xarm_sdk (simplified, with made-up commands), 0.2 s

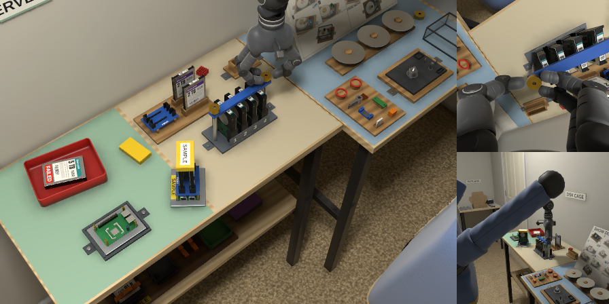R 694 47 127, 0 0 -100, 42 91 0, 24, tips 0 -25 159, 15 22 160, -15 22 160. Camera -95 732 1170, 50 -36 -79, -58 -81 0
arm.set_servo_cartesian([694.4, 46.9, 127.2, 180.0, 0.2, 155.0])
arm.set_gripper_position(135)
arm.move_thumb(0.0, -24.9, 158.6)
arm.move_index(15.2, 22.0, 159.9)
arm.move_middle(-15.2, 21.7, 160.0)

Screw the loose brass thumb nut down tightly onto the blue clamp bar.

arm.set_servo_cartesian([694.6, 46.8, 127.0, 179.9, 0.1, 180.5])
arm.set_gripper_position(140)
arm.move_thumb(0.0, -24.5, 158.7)
arm.move_index(15.2, 22.3, 159.9)
arm.move_middle(-15.2, 23.2, 160.0)
